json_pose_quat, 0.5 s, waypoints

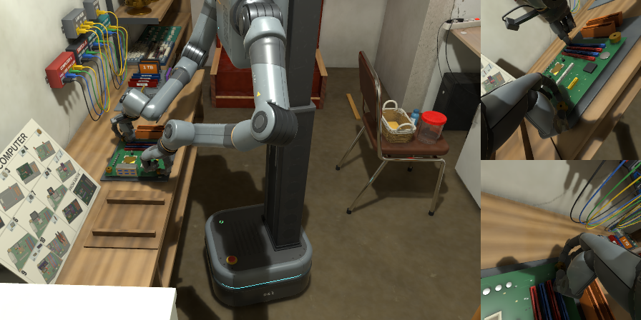R 503 -81 30, 0 0 -100, 50 -87 0, 7, tips 17 29 107, 25 61 109, 6 44 65, -13 41 58. L 395 153 30, 1 1 -100, -82 57 -1, 7, tips 18 -30 107, 25 -62 108, 6 -44 65, -13 -42 58. Base. Camera 366 1248 872, -18 -78 -60, -97 23 0
{"right": {"position": [0.503, -0.081, 0.030], "rotation": [0.001, -0.966, -0.260, -0.001], "gripper": 0.007, "thumb": [0.017, 0.029, 0.107], "index": [0.025, 0.061, 0.109], "middle": [0.006, 0.044, 0.065], "ring": [-0.013, 0.041, 0.058]}, "left": {"position": [0.395, 0.153, 0.030], "rotation": [0.008, -0.463, 0.887, 0.001], "gripper": 0.007, "thumb": [0.018, -0.030, 0.107], "index": [0.025, -0.062, 0.108], "middle": [0.006, -0.044, 0.065], "ring": [-0.013, -0.042, 0.058]}, "base": [0.000, 0.000, 0.000]}

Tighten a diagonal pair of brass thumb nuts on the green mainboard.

{"right": {"position": [0.502, -0.080, 0.031], "rotation": [-0.003, -0.979, -0.205, -0.001], "thumb": [0.018, 0.028, 0.107], "index": [0.025, 0.061, 0.108], "middle": [0.006, 0.044, 0.071], "ring": [-0.013, 0.041, 0.063]}, "left": {"rotation": [0.002, -0.412, 0.911, 0.000], "gripper": 0.000, "thumb": [0.018, -0.036, 0.105], "index": [0.025, -0.057, 0.106], "middle": [0.006, -0.044, 0.064], "ring": [-0.013, -0.043, 0.057]}}
